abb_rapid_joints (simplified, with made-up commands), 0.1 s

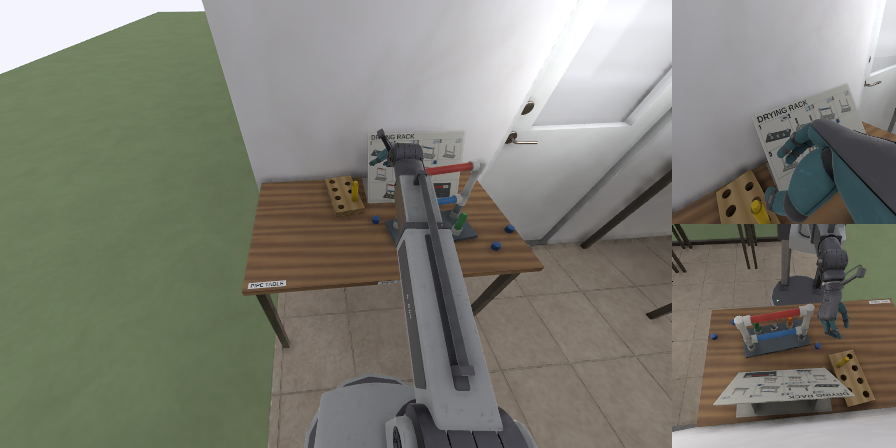R joints -6 101 119 3 -45 56, 814 126 279, 41 59 -70, 82 -57 -1, 41, tips 15 19 122, 24 75 123, 6 76 123, -9 31 78, -19 32 71. Torso joints 561. Base. Camera 33 181 776, 67 8 -74, 12 -99 0
MoveAbsJ [-6.1,100.7,119.5,3.2,-45.0,56.2], v10, fine, tool0;
g_MoveTo 41.2;
Set_thumb [15.0,19.3,122.2];
Set_index [23.6,75.2,122.8];
Set_middle [5.8,75.7,122.9];
Set_ring [-8.9,31.1,77.8];
Set_little [-19.0,31.9,70.8];
Set_torso [561.4];
Set_base [0.0,0.0,0.0];

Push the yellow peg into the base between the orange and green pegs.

MoveAbsJ [-8.6,95.9,129.2,-2.2,-40.3,62.6], v400, fine, tool0;
g_MoveTo 41.0;
Set_thumb [15.1,19.0,122.2];
Set_index [23.4,75.3,122.8];
Set_ring [-8.5,31.1,77.7];
Set_little [-18.7,32.3,71.2];
